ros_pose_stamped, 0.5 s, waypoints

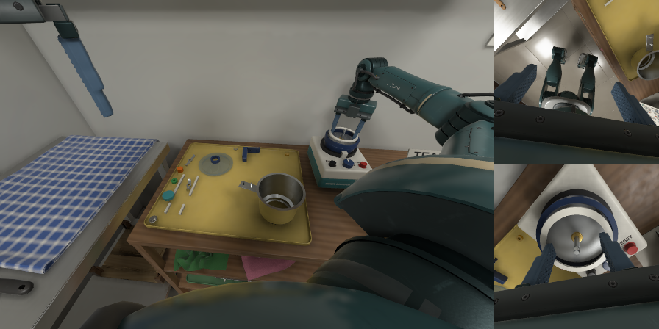R 363 -667 957, 1 1 -100, -93 -37 -1, 65. L 351 33 1225, 0 0 -100, 0 -100 0, 110. Base. Head -35 42. Camera 98 -48 1310, 61 -43 -67, -57 -82 0
right_pose: {position: {x: 0.3625, y: -0.6668, z: 0.9570}, orientation: {x: -0.829, y: 0.559, z: -0.003, w: 0.006}}
right_gripper: {position: 0.0651}
left_pose: {position: {x: 0.3509, y: 0.0334, z: 1.2254}, orientation: {x: 1.000, y: 0.001, z: 0.000, w: 0.000}}
left_gripper: {position: 0.1100}
base: {forward: 0.0000, left: 0.0000, turn_left: 0.000}
head: {pan: -0.609, tilt: 0.733}

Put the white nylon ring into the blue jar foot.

right_pose: {position: {x: 0.3622, y: -0.6662, z: 0.9442}, orientation: {x: -0.829, y: 0.559, z: -0.003, w: 0.006}}
right_gripper: {position: 0.0719}
left_pose: {position: {x: 0.3510, y: 0.0334, z: 1.2254}, orientation: {x: 1.000, y: 0.001, z: 0.000, w: 0.000}}
base: {forward: 0.0001, left: 0.0000, turn_left: 0.000}
